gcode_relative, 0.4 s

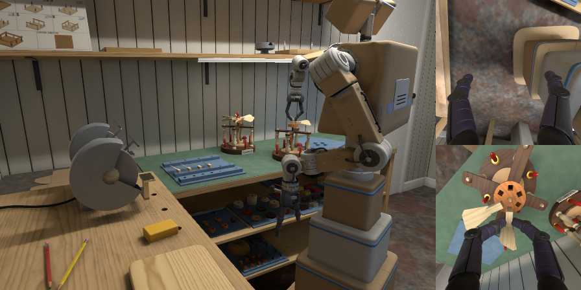R 458 -307 1003, 6 -3 -100, 86 51 4, 6, tips 0 -10 145, 0 12 146. L 130 290 705, 0 0 -100, 0 -100 0, 126, tips 0 75 146, 0 -74 147. Base. Camera -361 1183 1263, 67 -70 -24, -73 -69 -1

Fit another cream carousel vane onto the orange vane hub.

T1 G91 G1 X0.2 Y0.0 Z-7.0 A0.0 B0.0 C0.0 S0.0
